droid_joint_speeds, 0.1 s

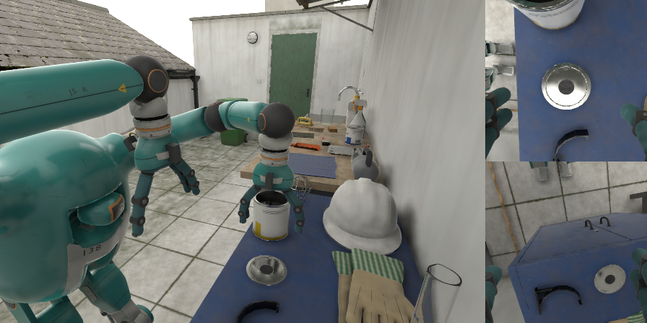R joints 139 61 -79 101 123 -93 -9, 429 -68 212, 0 10 -100, 12 99 10, 126, tips 0 -75 146, 12 74 147, -12 74 147. L joints 130 40 -87 59 -70 96 48, 600 77 131, -1 2 -100, 100 2 -1, 111, tips 0 65 146, 12 -64 147, -12 -64 147. Torso joints 409. Camera 720 -424 457, -34 88 -33, 93 36 1

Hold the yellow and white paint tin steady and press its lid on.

[-0.22, 0.14, 0.08, 0.29, 0.00, 0.85, 0.93, 0.00, 0.000, 0.000, 0.000, 0.000, 0.000, 0.000, 0.000, 0.000, 0.000, -0.07, 0.00, -0.02, 0.03, -0.02, -0.07, 0.00, 0.23, 0.000, -0.019, -0.001, 0.000, 0.030, -0.001, 0.000, 0.030, -0.001, 0.000]
